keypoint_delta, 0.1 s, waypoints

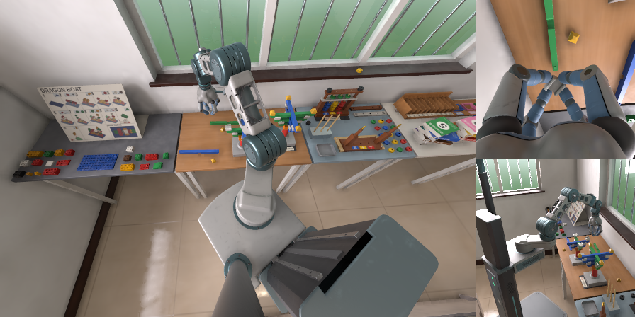R -161 669 685, 0 100 1, -76 0 -65, 24, tips 0 -23 156, 20 0 156, 0 21 156, -23 0 156. Base. Head -36 61. Camera 1530, 0 88 48, 100 0 0

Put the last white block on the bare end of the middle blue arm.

R534452452493500484509500511t500504498i492500497m500493497r508500496 B500500500 E502500
